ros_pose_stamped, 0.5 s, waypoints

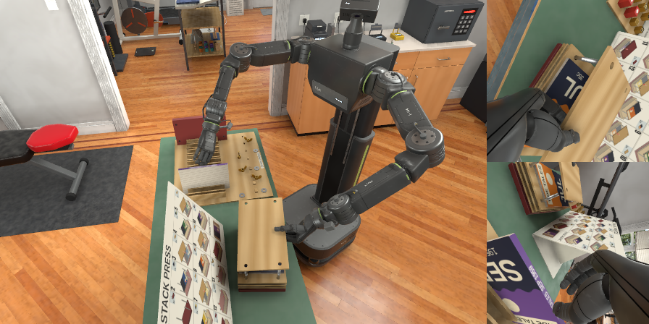R 707 -68 174, 46 -19 -87, 43 90 3, 18, tips 12 24 104, 17 54 105, 4 54 105, -11 55 102, -23 56 91. L 668 328 154, 74 -67 4, -20 -16 97, 0, tips 13 -35 105, 15 -49 105, 2 -45 104, -10 -41 101, -23 -44 91. Base. Camera 1044 705 922, -41 -61 -68, -82 57 -2
right_pose: {position: {x: 0.7067, y: -0.0676, z: 0.1737}, orientation: {x: 0.215, y: 0.942, z: -0.042, w: 0.253}}
right_gripper: {position: 0.0180}
right_thumb: {thumb_x: 0.0123, thumb_y: 0.0238, thumb_z: 0.1044}
right_index: {index_x: 0.0174, index_y: 0.0542, index_z: 0.1052}
right_middle: {middle_x: 0.0036, middle_y: 0.0545, middle_z: 0.1050}
right_ring: {ring_x: -0.0108, ring_y: 0.0553, ring_z: 0.1019}
right_little: {little_x: -0.0234, little_y: 0.0565, little_z: 0.0915}
left_pose: {position: {x: 0.6681, y: 0.3278, z: 0.1545}, orientation: {x: 0.664, y: 0.196, z: 0.375, w: 0.616}}
left_gripper: {position: 0.0000}
left_thumb: {thumb_x: 0.0133, thumb_y: -0.0349, thumb_z: 0.1046}
left_index: {index_x: 0.0150, index_y: -0.0488, index_z: 0.1051}
left_middle: {middle_x: 0.0023, middle_y: -0.0452, middle_z: 0.1041}
left_ring: {ring_x: -0.0099, ring_y: -0.0414, ring_z: 0.1012}
left_little: {little_x: -0.0227, little_y: -0.0437, little_z: 0.0914}
base: {forward: 0.0000, left: 0.0000, turn_left: 0.000}

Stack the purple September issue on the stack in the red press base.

right_pose: {position: {x: 0.7068, y: -0.0674, z: 0.1679}, orientation: {x: 0.216, y: 0.942, z: -0.042, w: 0.253}}
right_gripper: {position: 0.0181}
right_thumb: {thumb_x: 0.0125, thumb_y: 0.0230, thumb_z: 0.1040}
right_middle: {middle_x: 0.0034, middle_y: 0.0542, middle_z: 0.1057}
right_ring: {ring_x: -0.0109, ring_y: 0.0556, ring_z: 0.1019}
left_pose: {position: {x: 0.6679, y: 0.3273, z: 0.1550}, orientation: {x: 0.663, y: 0.196, z: 0.376, w: 0.617}}
left_thumb: {thumb_x: 0.0123, thumb_y: -0.0640, thumb_z: 0.0896}
left_index: {index_x: 0.0168, index_y: -0.0287, index_z: 0.0960}
left_middle: {middle_x: 0.0044, middle_y: -0.0373, middle_z: 0.1001}
left_ring: {ring_x: -0.0097, ring_y: -0.0399, ring_z: 0.1003}
left_little: {little_x: -0.0227, little_y: -0.0435, little_z: 0.0913}
